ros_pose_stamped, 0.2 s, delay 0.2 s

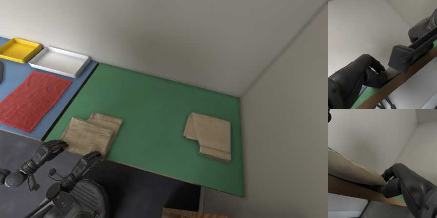R 390 -111 29, 83 -20 -53, 51 -12 85, 6, tips 15 36 123, 21 57 125, 4 57 125, -13 54 122, -28 87 109. L 349 69 29, 82 -19 -53, -52 12 -85, 5, tips 16 -37 124, 21 -57 126, 4 -56 125, -13 -52 123, -28 -51 109. Base. Camera 303 -453 885, 52 15 -84, 43 -89 11
right_pose: {position: {x: 0.3905, y: -0.1109, z: 0.0286}, orientation: {x: 0.686, y: 0.542, z: 0.300, w: 0.381}}
right_gripper: {position: 0.0062}
right_thumb: {thumb_x: 0.0148, thumb_y: 0.0356, thumb_z: 0.1234}
right_index: {index_x: 0.0207, index_y: 0.0565, index_z: 0.1247}
right_middle: {middle_x: 0.0043, middle_y: 0.0571, middle_z: 0.1245}
right_ring: {ring_x: -0.0128, ring_y: 0.0540, ring_z: 0.1218}
right_little: {little_x: -0.0275, little_y: 0.0867, little_z: 0.1092}
left_pose: {position: {x: 0.3490, y: 0.0688, z: 0.0289}, orientation: {x: -0.543, y: 0.687, z: -0.379, w: 0.301}}
left_gripper: {position: 0.0046}
left_thumb: {thumb_x: 0.0157, thumb_y: -0.0370, thumb_z: 0.1241}
left_index: {index_x: 0.0208, index_y: -0.0570, index_z: 0.1260}
left_middle: {middle_x: 0.0037, middle_y: -0.0561, middle_z: 0.1253}
left_ring: {ring_x: -0.0128, ring_y: -0.0522, ring_z: 0.1228}
left_little: {little_x: -0.0279, little_y: -0.0513, little_z: 0.1094}
base: {forward: 0.0000, left: 0.0000, turn_left: 0.000}

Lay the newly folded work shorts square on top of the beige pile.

right_pose: {position: {x: 0.3956, y: -0.1096, z: 0.0466}, orientation: {x: 0.692, y: 0.552, z: 0.282, w: 0.371}}
right_gripper: {position: 0.0000}
right_thumb: {thumb_x: 0.0156, thumb_y: 0.0446, thumb_z: 0.1203}
right_index: {index_x: 0.0204, index_y: 0.0515, index_z: 0.1229}
right_middle: {middle_x: 0.0038, middle_y: 0.0552, middle_z: 0.1236}
right_ring: {ring_x: -0.0126, ring_y: 0.0534, ring_z: 0.1220}
right_little: {little_x: -0.0271, little_y: 0.0867, little_z: 0.1092}
left_pose: {position: {x: 0.3542, y: 0.0703, z: 0.0475}, orientation: {x: -0.553, y: 0.690, z: -0.373, w: 0.282}}
left_gripper: {position: 0.0000}
left_thumb: {thumb_x: 0.0184, thumb_y: -0.0619, thumb_z: 0.1139}
left_index: {index_x: 0.0197, index_y: -0.0410, index_z: 0.1198}
left_middle: {middle_x: 0.0043, middle_y: -0.0483, middle_z: 0.1214}
left_ring: {ring_x: -0.0129, ring_y: -0.0496, ring_z: 0.1217}
left_little: {little_x: -0.0278, little_y: -0.0513, little_z: 0.1094}
base: {forward: 0.0001, left: 0.0000, turn_left: 0.000}
